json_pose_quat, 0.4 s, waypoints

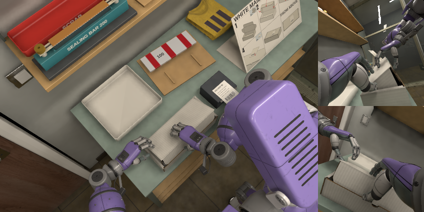R 416 41 108, 36 14 -92, 93 0 36, 63, tips 15 9 125, 22 85 126, 5 88 125, -12 85 121. L 471 155 120, -17 -68 -72, -24 73 -63, 29, tips 15 -21 124, 21 -65 126, 4 -66 126, -13 -66 122. Base. Camera 184 260 1199, 34 -22 -92, -69 -72 -8
{"right": {"position": [0.416, 0.041, 0.108], "rotation": [0.080, 0.684, 0.703, 0.179], "gripper": 0.063, "thumb": [0.015, 0.009, 0.125], "index": [0.022, 0.085, 0.126], "middle": [0.005, 0.088, 0.125], "ring": [-0.012, 0.085, 0.121]}, "left": {"position": [0.471, 0.155, 0.120], "rotation": [0.123, 0.084, -0.923, 0.354], "gripper": 0.029, "thumb": [0.015, -0.021, 0.124], "index": [0.021, -0.065, 0.126], "middle": [0.004, -0.066, 0.126], "ring": [-0.013, -0.066, 0.122]}, "base": [0.000, 0.000, 0.000]}

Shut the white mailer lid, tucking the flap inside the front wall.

{"right": {"position": [0.395, 0.038, 0.087], "rotation": [0.031, 0.698, 0.705, 0.127], "gripper": 0.078, "thumb": [0.015, 0.001, 0.125], "index": [0.020, 0.095, 0.125], "middle": [0.004, 0.094, 0.125], "ring": [-0.013, 0.096, 0.121]}, "left": {"position": [0.479, 0.160, 0.159], "rotation": [0.017, 0.165, -0.930, 0.328], "gripper": 0.006, "thumb": [0.015, -0.035, 0.122], "index": [0.020, -0.054, 0.124], "middle": [0.004, -0.056, 0.125], "ring": [-0.013, -0.060, 0.122]}}
